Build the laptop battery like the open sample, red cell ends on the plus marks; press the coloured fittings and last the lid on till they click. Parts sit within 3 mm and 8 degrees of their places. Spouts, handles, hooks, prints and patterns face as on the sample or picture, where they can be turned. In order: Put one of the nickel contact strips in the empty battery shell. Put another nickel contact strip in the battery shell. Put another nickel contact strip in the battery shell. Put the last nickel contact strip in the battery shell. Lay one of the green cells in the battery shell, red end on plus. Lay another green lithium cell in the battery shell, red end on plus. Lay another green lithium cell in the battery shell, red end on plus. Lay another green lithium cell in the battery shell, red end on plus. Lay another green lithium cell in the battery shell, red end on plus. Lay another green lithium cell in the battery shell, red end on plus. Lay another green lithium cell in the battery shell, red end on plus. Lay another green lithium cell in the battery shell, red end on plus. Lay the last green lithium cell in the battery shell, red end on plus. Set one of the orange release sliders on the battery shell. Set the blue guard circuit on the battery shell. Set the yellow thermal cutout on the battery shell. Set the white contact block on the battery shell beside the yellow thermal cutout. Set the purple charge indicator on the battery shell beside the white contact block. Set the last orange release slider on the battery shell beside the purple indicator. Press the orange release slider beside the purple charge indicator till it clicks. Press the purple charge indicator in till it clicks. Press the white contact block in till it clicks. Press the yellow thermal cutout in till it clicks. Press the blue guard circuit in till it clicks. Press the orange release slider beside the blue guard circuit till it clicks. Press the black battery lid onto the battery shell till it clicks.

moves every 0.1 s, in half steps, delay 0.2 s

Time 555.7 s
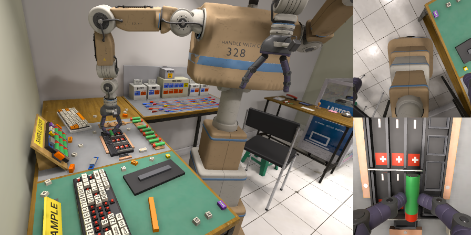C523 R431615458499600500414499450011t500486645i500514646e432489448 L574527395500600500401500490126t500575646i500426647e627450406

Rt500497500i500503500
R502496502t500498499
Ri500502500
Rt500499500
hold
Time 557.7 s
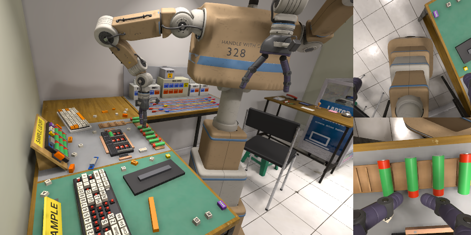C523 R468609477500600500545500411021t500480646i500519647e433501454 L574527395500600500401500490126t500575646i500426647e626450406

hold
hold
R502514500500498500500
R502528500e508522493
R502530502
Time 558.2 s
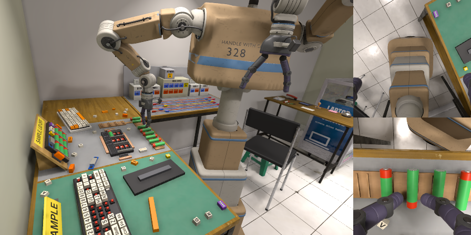C523 R470609478499600500551501414021t500480646i500519647e434504455 L574527395500600500401500490126t500575646i500426647e626450406

R502526502
R502514502
R502504502
hold
hold
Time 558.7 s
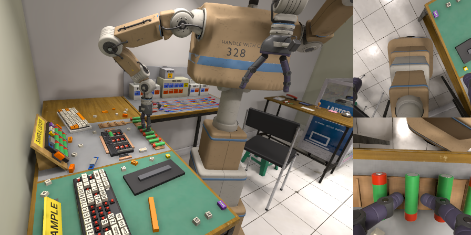C523 R470616478500600500552500414021t500480646i500519647e436509455 L574527395500600500401500490126t500575646i500426647e626450406

hold
Rt500505500i500495500
hold
Rt500505500i500495500
Rt500501500i500497499
Rt500507497i500488495
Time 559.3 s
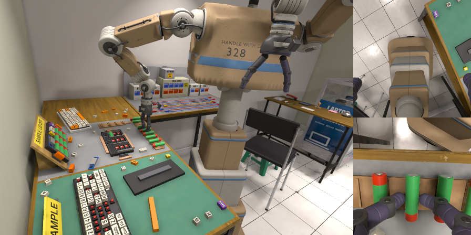C523 R471616478500600500552501414015t500484646i500516647e436509455 L574527395500600500401500490126t500575646i500426647e626450406

Rt500512494i500480491
R502496502t500515493i500478489
R502492502i500478490
R500482502
R500466500498504500500
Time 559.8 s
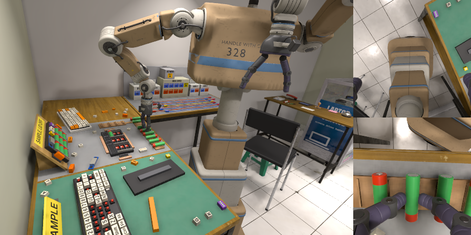C523 R471616478500600500552501414011t500486645i500514646e436509455 L574527395500600500401500490126t500575646i500426647e626450406

R489458487498520500500
R465464461500548500500
R445476438500574500500
R436486429500592500500
R434494429500600500500
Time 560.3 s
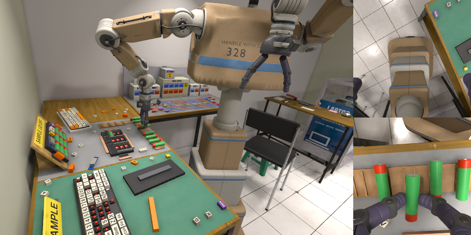C523 R467609474499600500537500407011t500486645i500514646e433500452 L574527395500600500401500490126t500575646i500426647e626450406

R435496431500602500500
R432496429498604500500
R434498429498604500500
R443504438500590500500
R456514453500564502500
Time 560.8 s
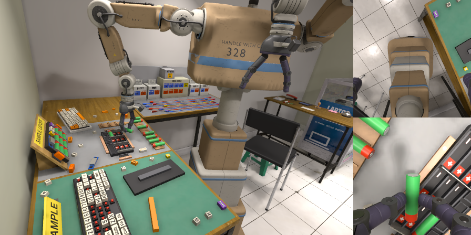C523 R449608454500600500451500413011t500486645i500514646e432484447 L574527395500600500401500490126t500575646i500426647e626450406

R476518472500538502500
hold
R500500498
hold
hold
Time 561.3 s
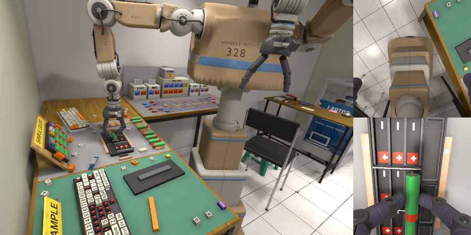C523 R439611443499600500414500449011t500486645i500514646e432485446 L574527395500600500401500490126t500575646i500426647e627450406

R504498502489500493500
R504500500481502487500
R502504500485500491500
R502506504
R500504504498500500500
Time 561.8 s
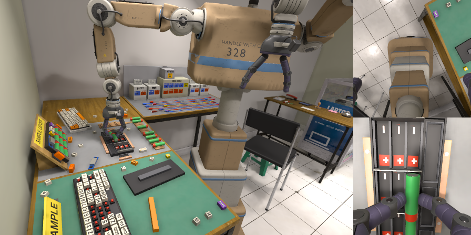C523 R439611443504600494414500449011t500486645i500514646e432485447 L574527395500600500401500490126t500575646i500426647e627450406

R499500508
R499498508500500502500
R500500506502500504500
R502504502508500505500
R504506500510500505500
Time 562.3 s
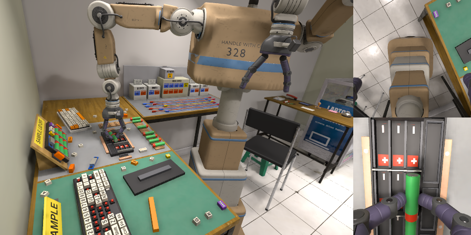C523 R439613443505600492414500449011t500486645i500514646e432487447 L574527395500600500401500490126t500575646i500426647e627450406

R504504500510500505500
R502502502508500505500
hold
R502498502
R502498502
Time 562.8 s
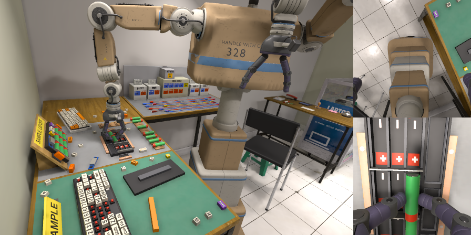C523 R439615444500600499414500449011t500486645i500514646e432488446 L574527395500600500401500490126t500575646i500426647e627450406

hold
Rt500511496i500483493
Rt500504499i500494498
R502496502t500499500i500501500
Rt500497500i500503500
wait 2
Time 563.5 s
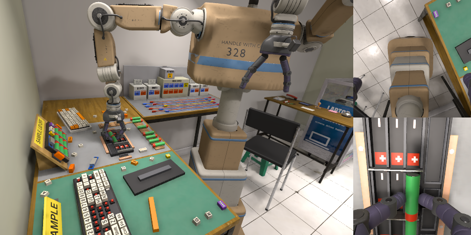C523 R439615443500600500414500449014t500484646i500516647e432489446 L574527395500600500401500490126t500575646i500426647e627450406

R502492502i500502500
R504476504500498500500t500499500
R511462507500490500500
R534464525500464500500t500499500
R557474544500436500500
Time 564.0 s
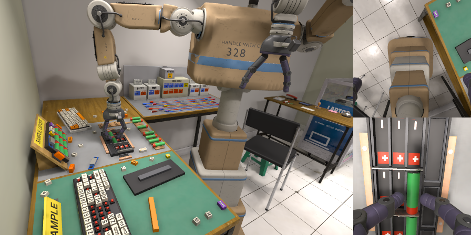C523 R439612444500600500415500448019t500482646i500518646e432487446 L574527395500600500401500490126t500575646i500426647e627450406

R570486551500414500500
R574494553500402500500
R576496554500398500500
R574498555500398500500
R576498554500396500500
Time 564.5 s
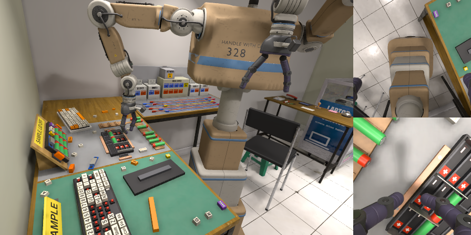C523 R455608455500600500467500406020t500481646i500518647e432485447 L574527395500600500401500490126t500575646i500426647e627450406

R574500553500404500500
R566504547500424500500
R549508534500452500500
R528504520500476500500
R511500509
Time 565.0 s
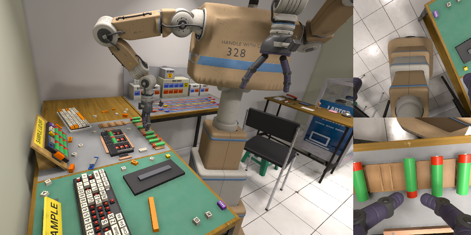C523 R473609468500600500545500411020t500481646i500518647e433500451 L574527395500600500401500490126t500575646i500426647e626450406

hold
hold
R502512502498498500500
R504526502
R504530502
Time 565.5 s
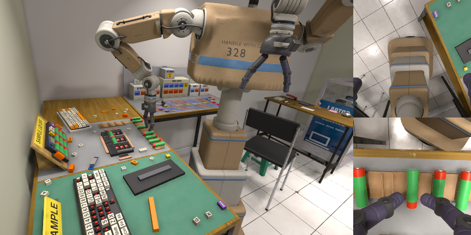C523 R476610469500600500551500414020t500481646i500518647e434504453 L574527395500600500401500490126t500575646i500426647e626450406

R502524502e505518492
R500514502
hold
hold
hold
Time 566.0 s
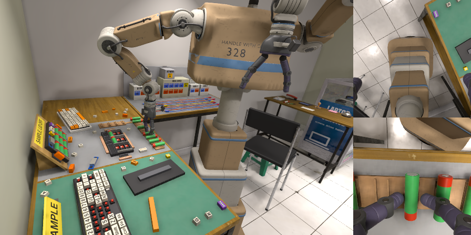C523 R476616469500600499552500414020t500481646i500518647e436509452 L574527395500600500401500490126t500575646i500426647e626450406

hold
hold
Rt500504500i500495500
hold
Rt500504500i500495500
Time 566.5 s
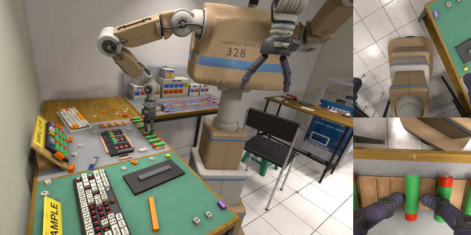C523 R476616469500600500552500414020t500481646i500518647e436509452 L574527395500600500401500490126t500575646i500426647e626450406

Rt500501500i500498499
Rt500506498i500490496
Rt500512495i500482492
R502496502t500515493i500478490
R502492502
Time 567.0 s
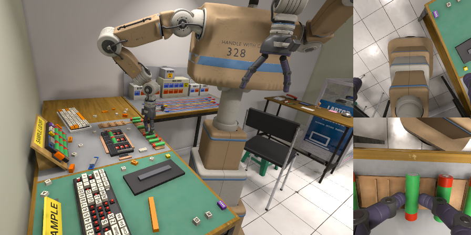C523 R476616469500600500552500414012t500485646i500514646e436509452 L574527395500600500401500490126t500575646i500426647e626450406

R502484502
R500468502500504500500t500514494
R492458495498514502500
R468464478496542506500
R449476464493570509500
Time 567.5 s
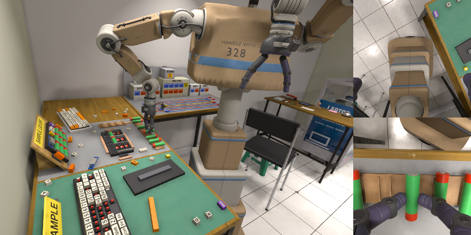C523 R475612469499600500550500413011t500486645i500514646e435507452 L574527395500600500401500490126t500575646i500426647e626450406

R441486456489590509500
R439494457485598509500
R439496459483600507500
R439498457479600508500
R438498455476600506500
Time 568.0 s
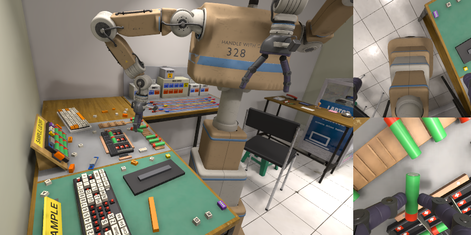C523 R461608458490599495480493402011t500486645i500514646e432495449 L574527395500600500401500490126t500575646i500426647e626450406

R443502458476590504500
R451510466482570503500
R466514476488542501500
R483508489494520500500
R498500498498506500500
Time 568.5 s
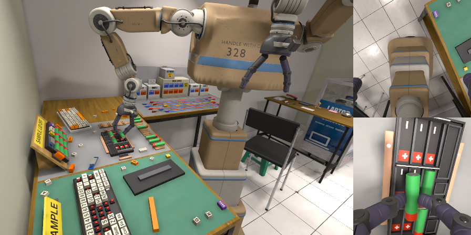C523 R445610447479597489420476445011t500486645i500514646e432491448 L574527395500600500401500490126t500575646i500426647e626450406

hold
hold
hold
R502502502
R504508502
R504512502
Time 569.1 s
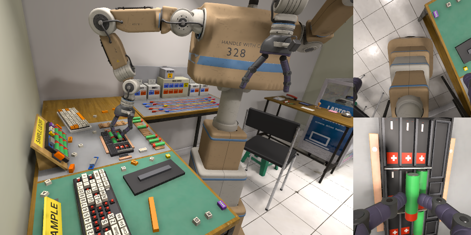C523 R444611446479597488417476450011t500486645i500514646e432491447 L574527395500600500401500490126t500575646i500426647e627450406

R502510502
R502508502
R502506502
R502504502
hold
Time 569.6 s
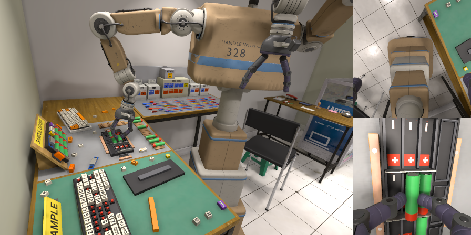C523 R444614446479597488417476450011t500486645i500514646e432494448 L574527395500600500401500490126t500575646i500426647e626450406

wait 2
Rt500507497i500489496
Rt500501500i500499500
R500494504t500498500i500502500
Rt500497500i500503500
R502496502
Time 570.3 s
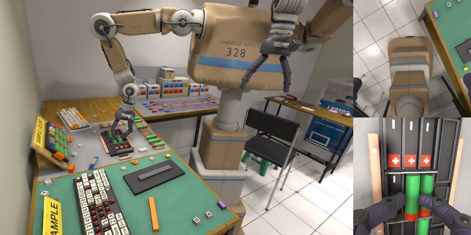C523 R444615446479597488417476450012t500485646i500514647e433495448 L574527395500600500401500490126t500575646i500426647e627450406

Rt500499500i500502500
R502488504t500499500
R503468510500498500500
R505460534504484500500i500501500
R507470572510462499500t500499500
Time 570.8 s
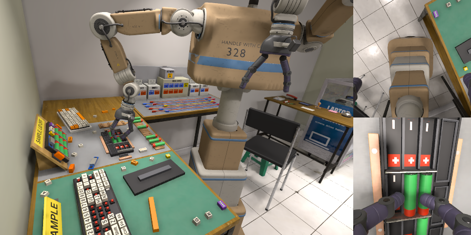C523 R444614446479597488417476450018t500482646i500517647e432494448 L574527395500600500401500490126t500575646i500426647e626450406

R508484602516442499500i500501500
R509492614518426499500
R508496612518420497500
R509498614518414495500
R510498612515416493500
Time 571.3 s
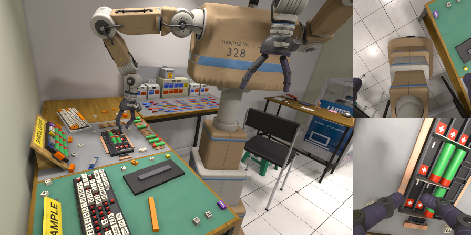C523 R446608465484598491442483420021t500481646i500519647e432493450 L574527395500600500401500490126t500575646i500426647e626450406

R511496614514416493500
R508498612512416493500e515548539
R509498614510418493500
R510502600508432493500
R508506580506454496500
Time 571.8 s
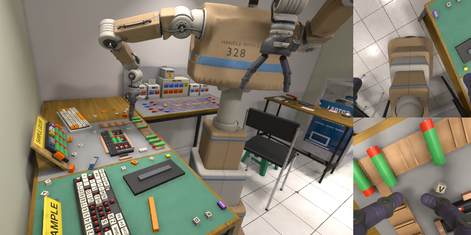C523 R448608495495600497515498401021t500481646i500519647e435504460 L574527395500600500401500490126t500575646i500426647e627450406

R506506552504474498500
R504502524502490500500
hold
hold
hold
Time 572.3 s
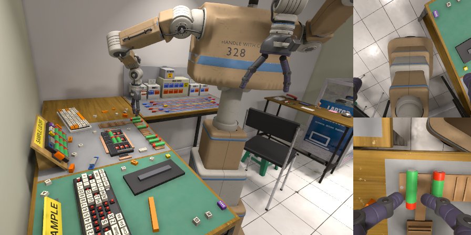C523 R450609513500600500551500414021t500481646i500519647e439512469 L574527395500600500401500490126t500575646i500426647e626450406

hold
R500512502
R500526502
R502530502
R502526502
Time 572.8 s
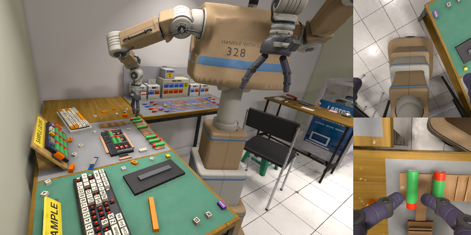C523 R449610513500600500551500414021t500481646i500519647e439512469 L574527395500600500401500490126t500575646i500426647e626450406

R502514500
hold
hold
hold
Rt500504500i500495500
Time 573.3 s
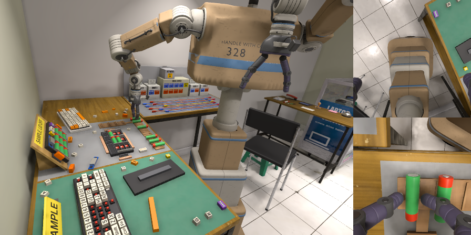C523 R449616513500600500551500414021t500481646i500519647e441515470 L574527395500600500401500490126t500575646i500426647e626450406

hold
Rt500504500i500495500
Rt500504500i500498500
Rt500504499i500492497
Rt500509496i500483493
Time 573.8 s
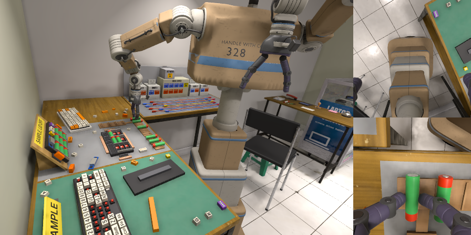C523 R450616513500600500551500414014t500484646i500515647e441515470 L574527395500600500401500490126t500575646i500426647e626450406

Rt500514494i500477489
R502494502t500514494
R502488502t500515494i500478490
R500472498500502500500
R497458488498510502500
